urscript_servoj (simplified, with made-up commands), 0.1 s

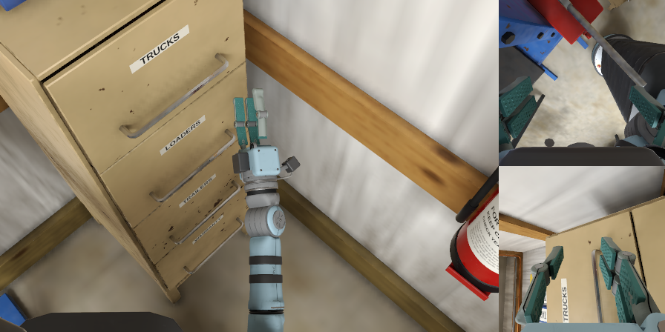R joints 16 10 89 -29 9 -26, 597 -247 51, 92 10 38, 31 44 -85, 50. L joints 25 141 105 144 -103 9, 198 374 260, 0 0 -100, 0 -100 0, 120. Torso joints 345. Camera 18 -263 821, 49 2 -87, 0 -100 -3
right: servoj([0.2847, 0.1776, 1.5541, -0.4983, 0.1606, -0.4478])
right: rq_move(148)
left: servoj([0.4282, 2.4668, 1.8241, 2.5200, -1.7965, 0.1616])
left: rq_move(0)
set_torso([0.345])

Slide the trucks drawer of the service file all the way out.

right: servoj([0.3054, 0.2507, 1.4413, -0.5429, 0.3903, -0.3829])
